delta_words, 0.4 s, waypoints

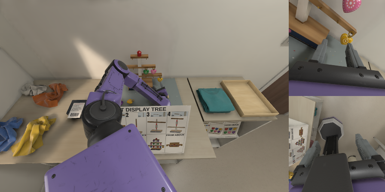R 377 318 -44, 0 100 0, 54 0 -84, 94. L 100 620 593, -7 20 98, 90 -41 15, 49. Base. Head 57 52. Camera 709, 0 78 62, 100 0 0

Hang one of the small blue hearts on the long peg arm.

R left 1 tipaway 0 L left 103 up 1 near 55 tipnear 27 cw 1 tipleft 21 B500500500
